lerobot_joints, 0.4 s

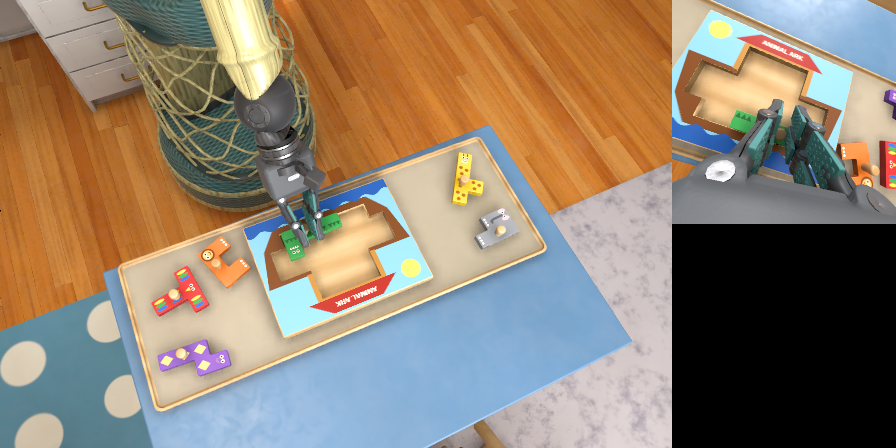R joints 157 -5 -6 125 -41 0 55, 709 -279 910, 52 -14 -84, -26 -97 1, 14. Torso joints 482. Camera 960 -483 1694, -26 29 -92, 68 73 4
{"j1.pos": 156.6, "j2.pos": -5.3, "j3.pos": -6.4, "j4.pos": 125.3, "j5.pos": -41.4, "j6.pos": -0.1, "j7.pos": 54.6, "grip.pos": 13, "t1.pos": 482.5}

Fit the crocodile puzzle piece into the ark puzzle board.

{"j1.pos": 155.7, "j2.pos": -6.4, "j3.pos": -7.0, "j4.pos": 125.8, "j5.pos": -40.9, "j6.pos": 1.7, "j7.pos": 54.7, "grip.pos": 0, "t1.pos": 482.5}
